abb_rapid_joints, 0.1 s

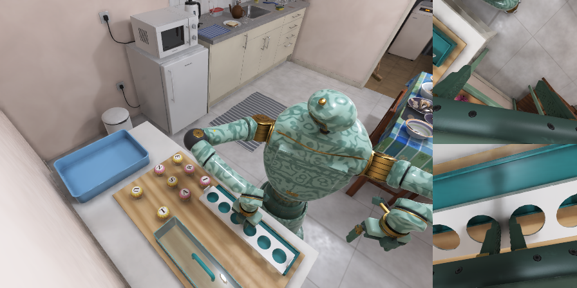R joints 117 43 -110 122 119 -89 123, 438 -166 888, 2 1 -100, 33 94 2, 15. L joints 138 60 -105 130 150 -112 116, 381 243 1023, 0 0 -100, -21 98 0, 110. Torso joints 236. Base. Camera 860 -144 1770, -64 -25 -72, -41 91 5
T_ROB_R: MoveAbsJ [117.0,42.6,-110.3,121.7,118.9,-89.1,122.6], vmax, fine, tool0;
T_ROB_R: g_MoveTo 15.0;
T_ROB_L: MoveAbsJ [138.1,60.3,-105.0,130.0,150.1,-111.8,116.1], vmax, fine, tool0;
T_ROB_L: g_MoveTo 110.0;
Set_torso [236.0];
Set_base [0.0,0.0,0.0];

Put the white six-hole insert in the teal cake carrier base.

T_ROB_R: MoveAbsJ [117.2,40.7,-111.2,126.8,117.5,-87.7,129.2], vmax, fine, tool0;
T_ROB_R: g_MoveTo 0.1;
Set_base [0.1,0.1,0.0];
